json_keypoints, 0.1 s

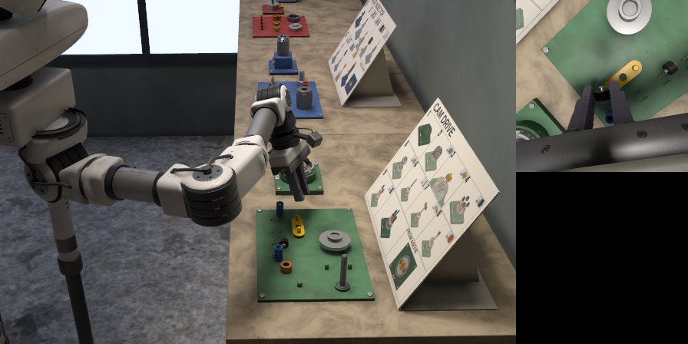R 675 265 964, 31 -6 -95, -19 -98 0, 21. Base. Camera 924 -1001 1734, -23 84 -49, 97 26 -1
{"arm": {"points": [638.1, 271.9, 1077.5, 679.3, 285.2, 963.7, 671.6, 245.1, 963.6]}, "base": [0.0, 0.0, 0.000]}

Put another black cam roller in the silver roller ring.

{"arm": {"points": [631.6, 329.2, 1076.9, 673.1, 335.5, 963.2, 663.3, 302.0, 963.1]}}
